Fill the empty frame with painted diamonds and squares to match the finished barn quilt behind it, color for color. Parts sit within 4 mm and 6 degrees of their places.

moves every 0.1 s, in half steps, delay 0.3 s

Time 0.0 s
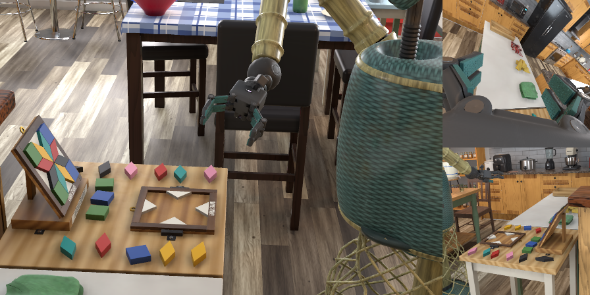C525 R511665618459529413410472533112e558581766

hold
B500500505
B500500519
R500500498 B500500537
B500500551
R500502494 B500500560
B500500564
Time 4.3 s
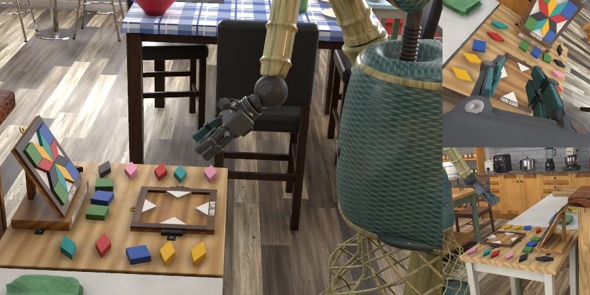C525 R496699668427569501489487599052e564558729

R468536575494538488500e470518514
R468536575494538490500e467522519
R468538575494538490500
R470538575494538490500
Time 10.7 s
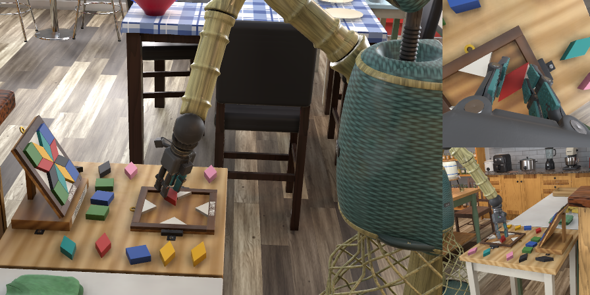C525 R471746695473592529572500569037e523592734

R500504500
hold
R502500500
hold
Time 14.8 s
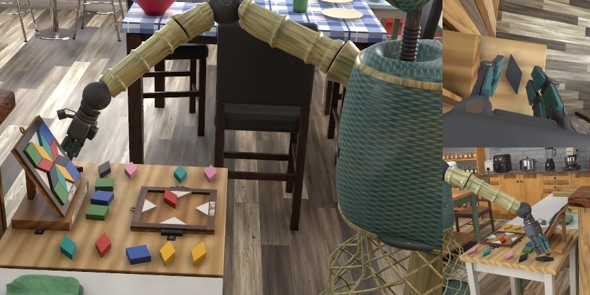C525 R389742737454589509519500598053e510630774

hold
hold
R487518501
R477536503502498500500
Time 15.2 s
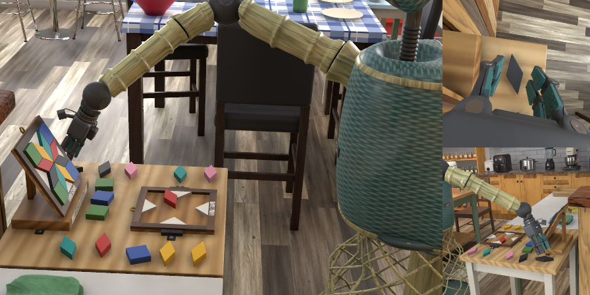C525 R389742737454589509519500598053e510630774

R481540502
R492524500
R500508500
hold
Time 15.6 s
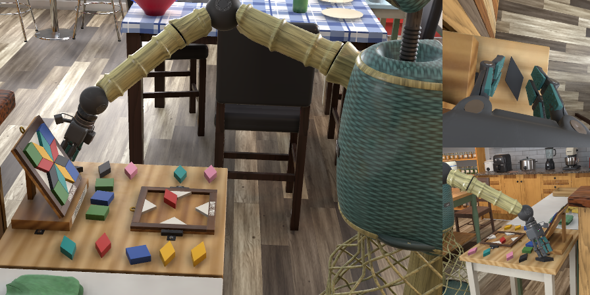C525 R386747737455589509518499598053e509634773

hold
R500500500500500500474
hold
hold
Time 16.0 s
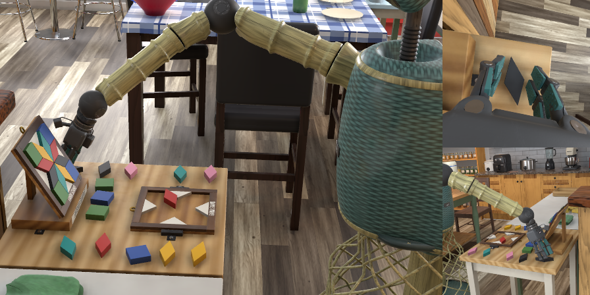C525 R386749737454589509518499598053e507636772

hold
R500496498
R500474498
R502454499
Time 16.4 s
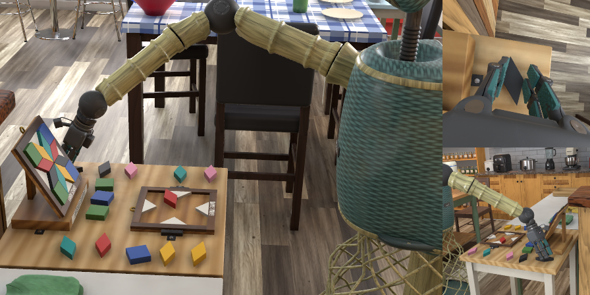C525 R386749737454589509518499598037e508636772

R520458494500492500500
R541476491500484500500
R561484485500480500500
R577484479498478500500e537448535
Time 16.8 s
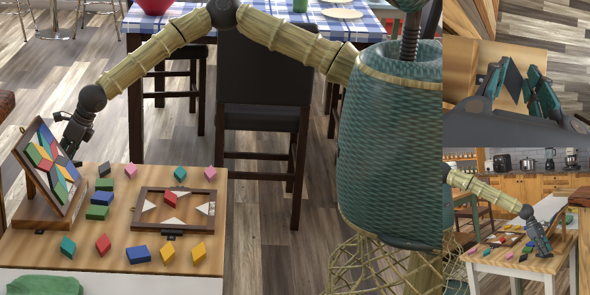C525 R387742736454588508515499599037e510632774

R588484473500478500500e539446534
R596484469500476498500e541450534
R598488467500476498500
R596492465499476498500
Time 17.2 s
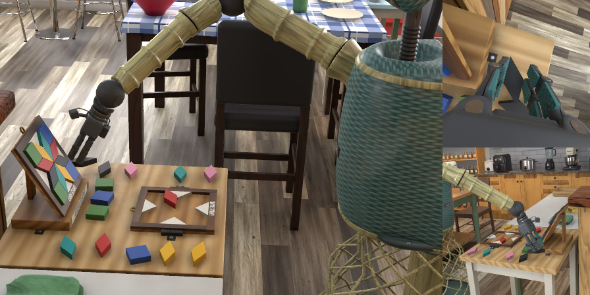C525 R403739732452588500500499600037e517621781

R595494463499476498500
R595494461500476498500
R594496458500476498500
R591498453500476498500
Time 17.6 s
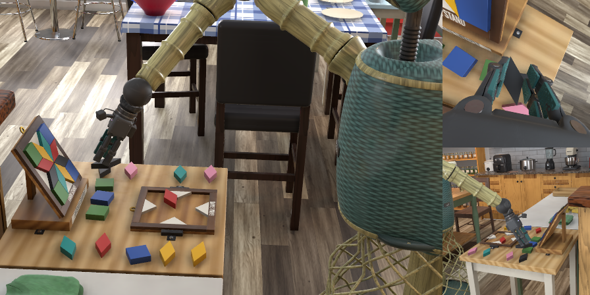C525 R424737725453588492482500598037e526611787

R591500453500476498500
R591502452500476498500
R588502449498476500500
R588506447498476500500
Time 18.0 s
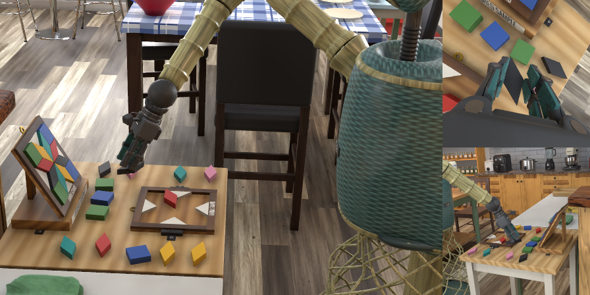C525 R444736716456588484464499593037e532605790

R587508444500476498500
R583508443500476498500
R579510444500476500500
R572512447500476500500
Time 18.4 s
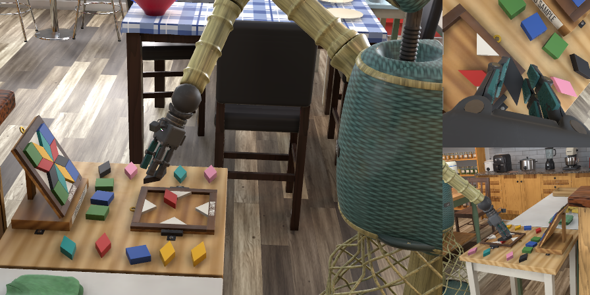C525 R464737704460588476448499585037e534603791

R555514457499480498500
R540514468499482498500
R523510483
hold
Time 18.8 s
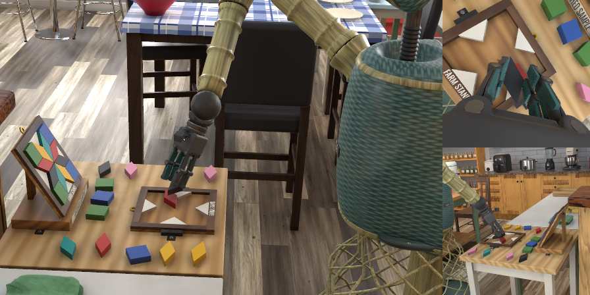C525 R479740693465589470435499576037e532604790

hold
hold
hold
hold
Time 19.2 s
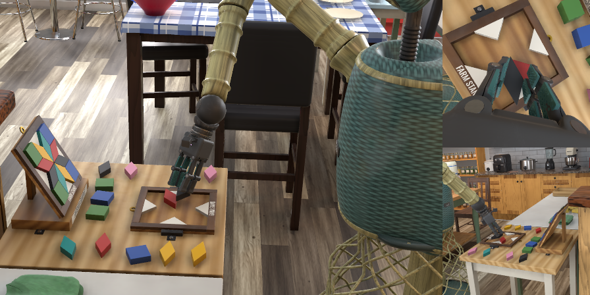C525 R482741691466589468431500572037e532605789

hold
R500500500
hold
R500500500
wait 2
R500502500
R502506500500498500500
R504508501
R502508500
R500510500
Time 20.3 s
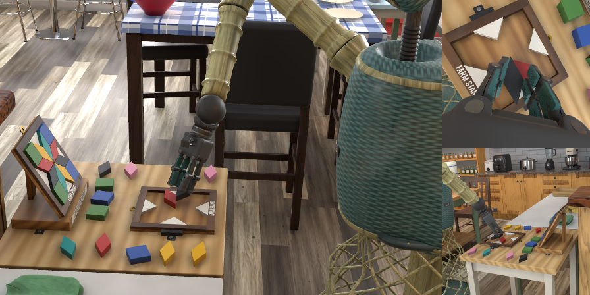C525 R482742692466589468431500572037e531605790

R500510500
R500510500
R500510500
R500510500
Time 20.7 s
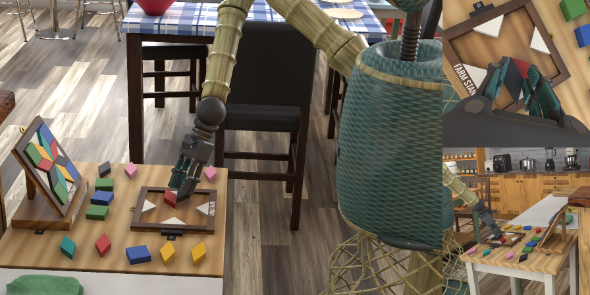C525 R482743692467589468430500572037e530607790

R500510500
R502512500
R500510498
R500504498
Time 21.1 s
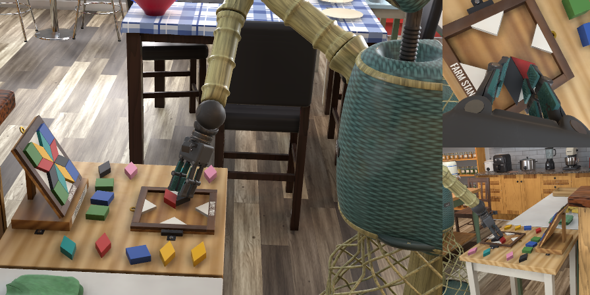C525 R482746692467589468430500572037e529610791

R500500500
hold
hold
hold
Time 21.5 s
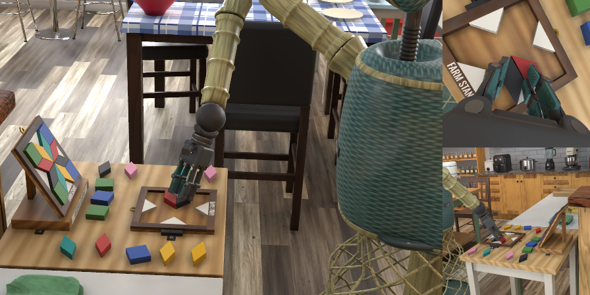C525 R482748692467589468430500572037e528612791

R500500498
hold
hold
R500500500500500500513
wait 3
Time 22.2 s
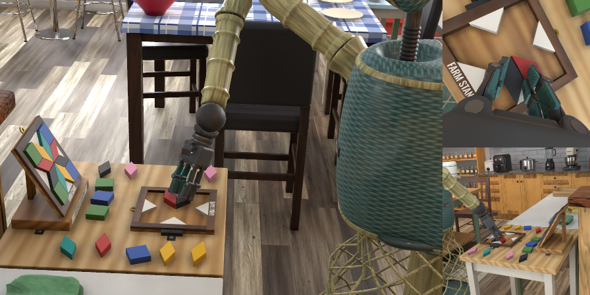C525 R482748692467589468430500572037e528612791

R500492498
R500478498
R495470495500506500500
R485474484500516500503
R471482473500526500500
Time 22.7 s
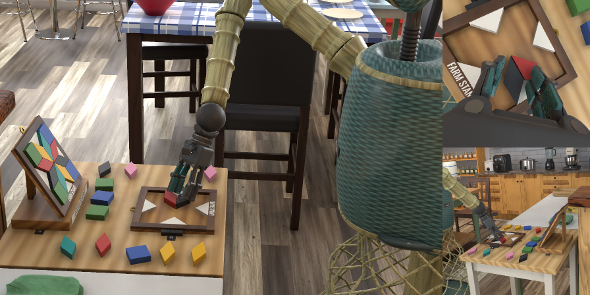C525 R482747692467589468431500572050e529610791

R458486461500532500500
R450488451500534500500
R443488446500536500500
R441488443500536500500
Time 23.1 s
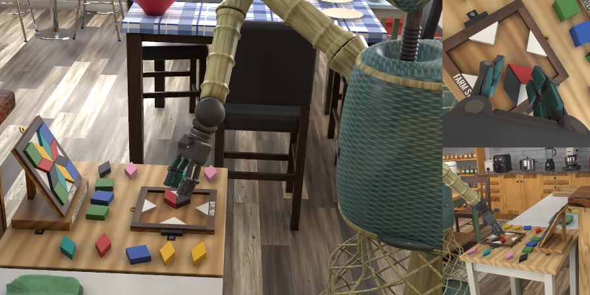C525 R477741688462589473442500581053e527609786

R441490443502536500500
R441490443501536502500
R439492443500536502500
R441494445500534500500
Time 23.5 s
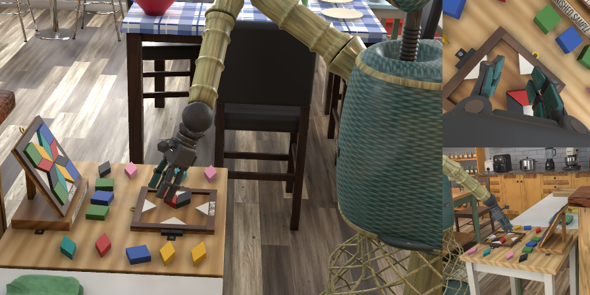C525 R465739676457589484465500594053e519610770

R441496445500536500500
R441496443500536502500
R441500443500536502500
R441500443500536500500
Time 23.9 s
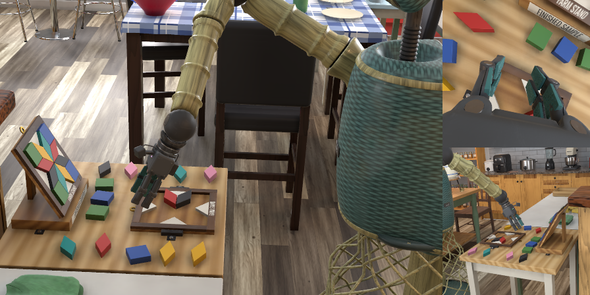C525 R452737664455589497492500600053e512613752

R441502443500534500500
R441502445500534502500
R441504445501536502500
R441504445501536502500
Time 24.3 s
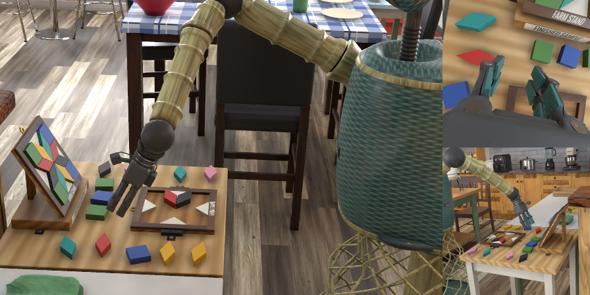C525 R439737651456589509519500598053e507619734

R441508443500534502500
R443510446500534502500
R446512448500536502500
R455512457500534502500
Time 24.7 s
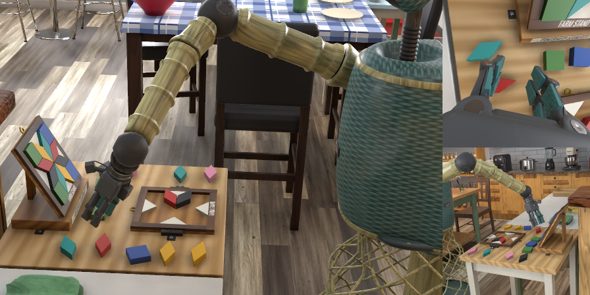C525 R427738641459589520542499591053e504627720

R465512467500530502500
R476510480501522502500
R490506491
hold
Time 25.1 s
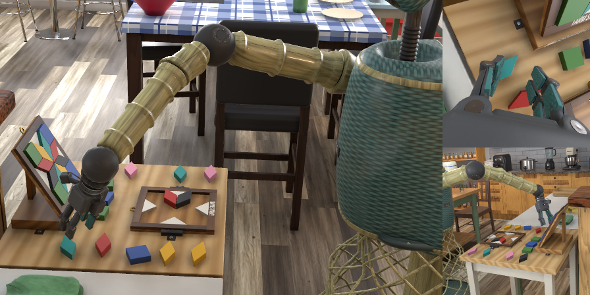C525 R415741628466589531567500574053e502644697

hold
hold
hold
R488520507500496500500
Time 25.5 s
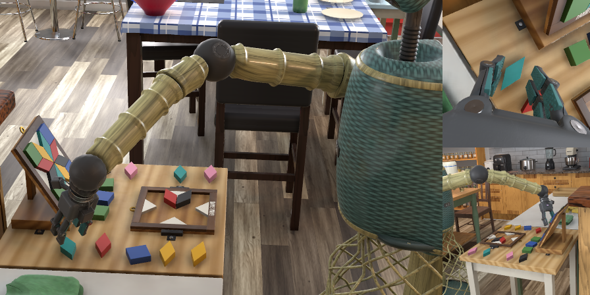C525 R413742626468589534572500569053e503647694

R478538515500494500500
R480540514
R492526506
R500510500
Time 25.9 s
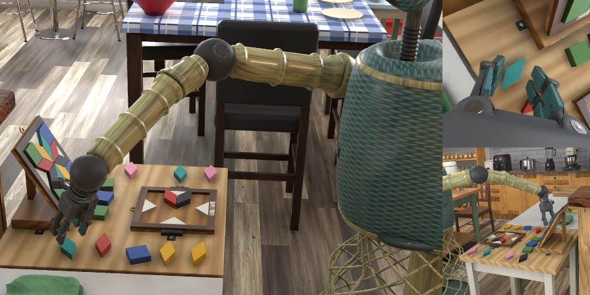C525 R412743627467588533571500570053e502648694

hold
R500500500
R500500500500500500474
hold
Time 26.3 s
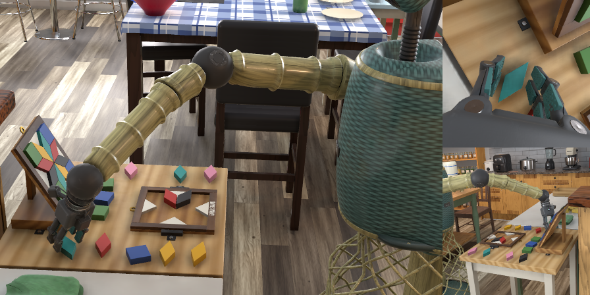C525 R409749629467588533570500571053e501653694

hold
hold
R500496500
R500476500
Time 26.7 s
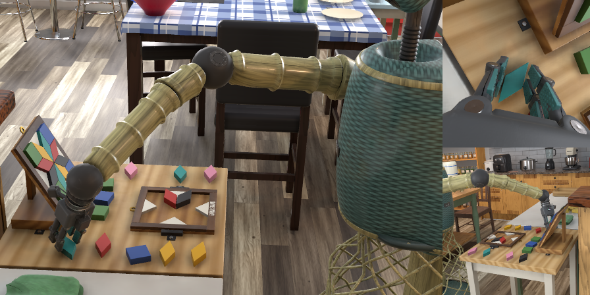C525 R409749629467589533570500571037e501653694

R503456503500498500500
R515456516500492500500
R530470532500484500500
R546478550500478500500
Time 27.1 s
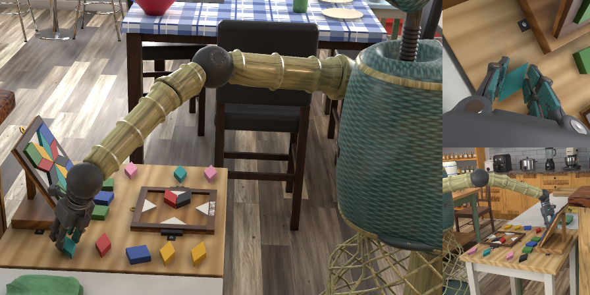C525 R409746629467588533570500572037e502650696

R559480563500474500500
R569482574499474498500
R576484577499474498500
R576490579500474498500e523430596
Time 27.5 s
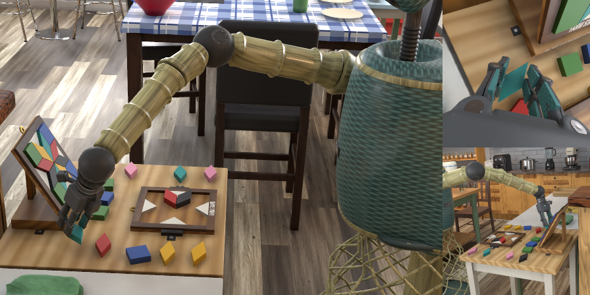C525 R417740637462588528560500580037e502634711

R576494579500474498500e526436590
R578496580500474498500e528448593
R577500582500476498500e530456593
R575504581500476498500
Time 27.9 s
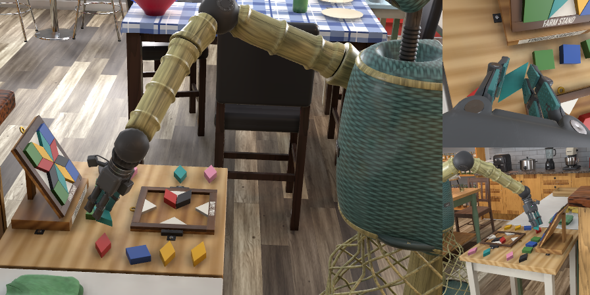C525 R433737653457588519542501591037e507618733

R572506577500474498500
R571512574502474499500
R564514568500474498500
R551516555500476498500
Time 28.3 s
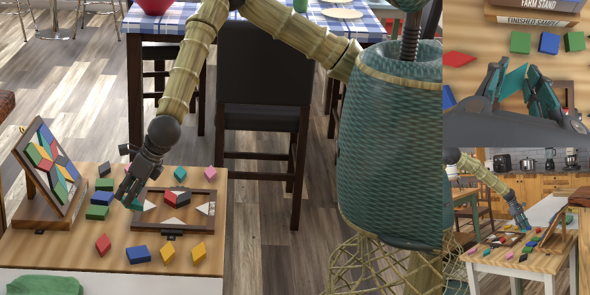C525 R449737671454588511524501597037e514609753

R538516540500480498500
R520512519
hold
hold
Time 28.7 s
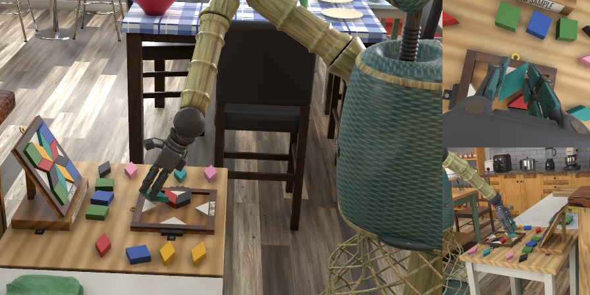C525 R461740683453588503507500600037e518608765

R500500500500498500500
hold
hold
hold
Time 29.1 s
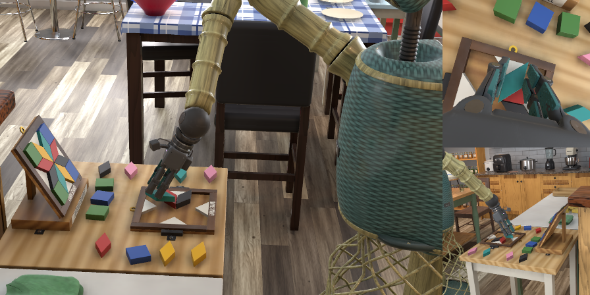C525 R464741686454589501503500600037e519608768

R500504500
R498508501
R498510501
R500510500
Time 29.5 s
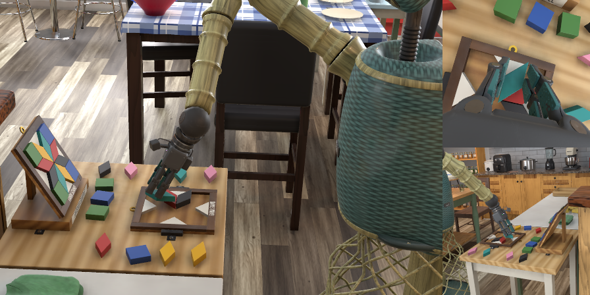C525 R464741686454589501502500600037e519608769

R504508501
R505508503
R503508505
R501510502
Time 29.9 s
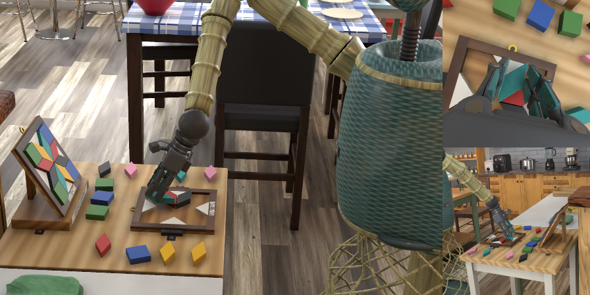C525 R464744686454589501502500600037e518610769

R500510500
R500512498
R500512500
R500508500
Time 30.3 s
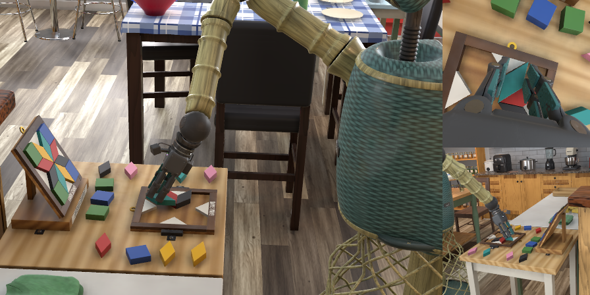C525 R464746687454589501502500600037e518611769

hold
hold
R500500500500500500513
hold
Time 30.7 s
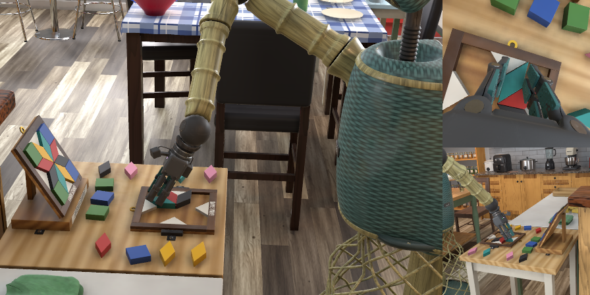C525 R464748687454589501502500600037e517612769

hold
hold
R500496498
R500484498
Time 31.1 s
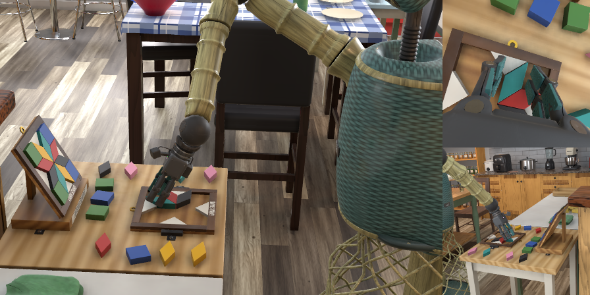C525 R464748687454589501502500600050e517613769

R502472499500498500500
R504472493500488500503
R504480482500476500500
R503486470500468500500
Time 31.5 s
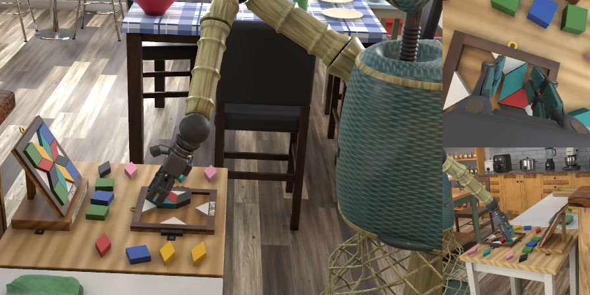C525 R464745687454589500501500600050e518610769

R505488462500464500500
R508488457500464498500
R509488455500464498500
R507490454500462500500
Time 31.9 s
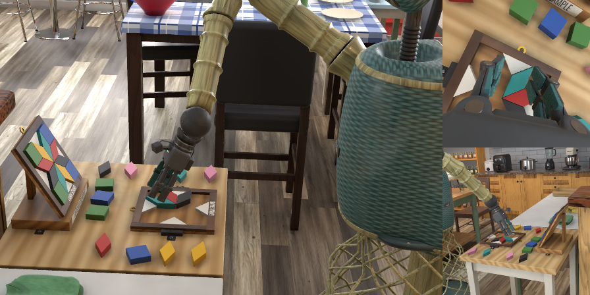C525 R465742682454589492483500599053e520608770

R509490455500462500500
R509492455500464498500
R509494453500464498500
R509494453499462498500e499488471
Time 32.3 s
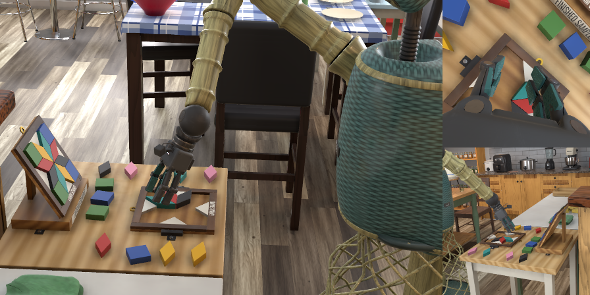C525 R467739671460589479453499588053e520605766

R509496455499462498500
R509496455500464500500
R509498455500464500500
R510498455500462498500
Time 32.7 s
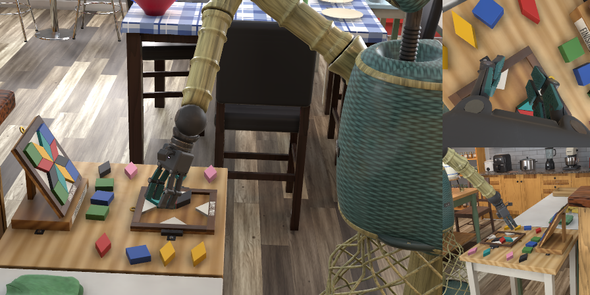C525 R469738661468590469430500572053e520602759

R510498457500462498500
R508500457500462500500
R509502455500462500500
R509502455500462500500
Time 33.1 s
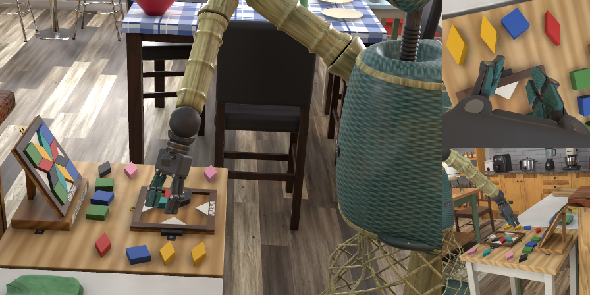C525 R470737653477590463415500553053e517606759

R508502457500462500500
R508504457500464500500
R508506457500464500500
R510506455500462500500
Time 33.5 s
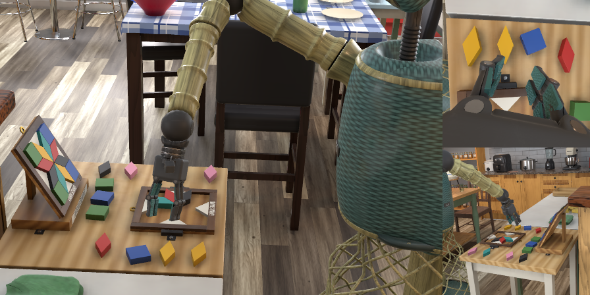C525 R473738642490591459403500523053e510623764

R510508457500462500500
R508508459500464500500
R507510461500464500500
R507512469500466500500
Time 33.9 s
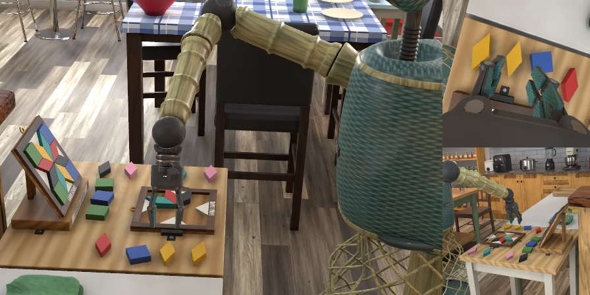C525 R475739632502591458400500495053e504636761

R505512479500472500500
R503508488500484502500
hold
hold
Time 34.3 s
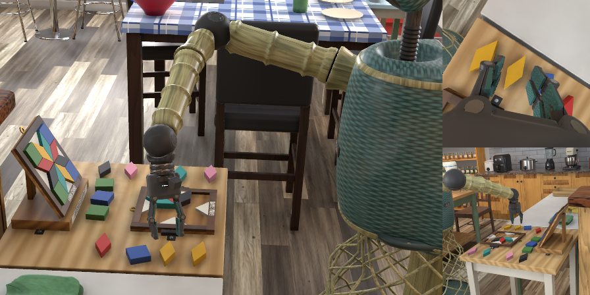C525 R476742625513591461404501470053e500647757

hold
hold
hold
R503520488502498500500
R505538479
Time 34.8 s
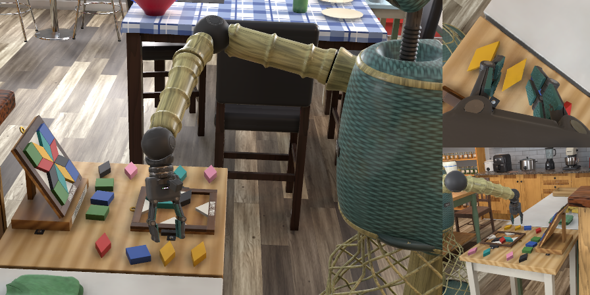C525 R476742625513591461405500469053e500647756

R505540481500498500500
R504526491e497506487
R502510500e499498494
hold
